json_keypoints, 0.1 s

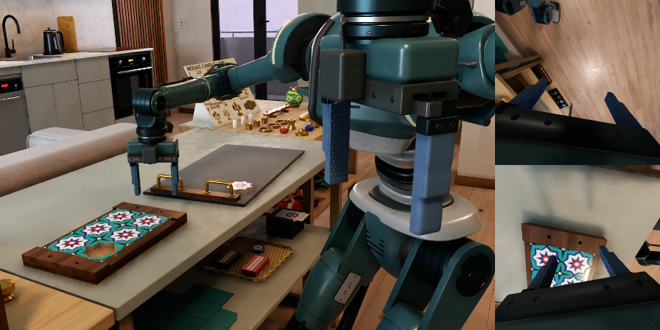R 396 -331 85, 1 -1 -100, -92 39 -1, 78. L 358 472 339, 0 0 -100, 0 100 0, 110. Base. Camera 589 792 479, -34 -89 -29, -93 36 -3
{"right": {"points": [395.5, -330.6, 204.7, 441.6, -350.3, 85.2, 351.3, -312.5, 84.3]}, "left": {"points": [357.6, 471.9, 458.6, 357.6, 536.8, 338.5, 357.6, 406.8, 338.7]}, "base": [0.0, 0.0, 0.000]}

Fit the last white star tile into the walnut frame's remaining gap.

{"right": {"points": [339.1, -356.4, 206.7, 384.0, -375.5, 86.6, 293.2, -338.4, 86.9]}, "left": {"points": [357.6, 471.9, 458.6, 357.6, 536.9, 338.6, 357.5, 406.9, 338.6]}, "base": [-0.1, -0.1, 0.000]}
